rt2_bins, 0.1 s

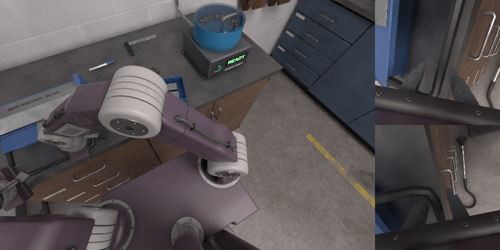R 347 215 41, 23 22 -95, -97 0 -24, 38. L 360 391 45, 62 0 -79, -79 1 -62, 51. Camera -3 -28 624, 41 -22 -88, -48 -88 0

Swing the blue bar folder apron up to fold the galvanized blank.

0 128 128 128 128 128 128 168 128 128 128 128 128 128 229
